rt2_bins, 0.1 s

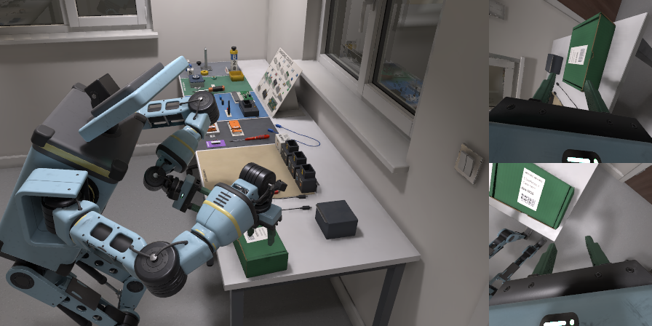R 579 -227 966, 8 12 -99, 81 -58 -1, 55. L 439 -18 911, 89 -13 -43, -44 -11 -89, 55. Base. Camera 498 -1103 1746, 3 85 -53, 100 -3 1

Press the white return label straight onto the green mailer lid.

1 128 128 128 128 128 128 127 128 128 128 128 128 128 128 128 128 128
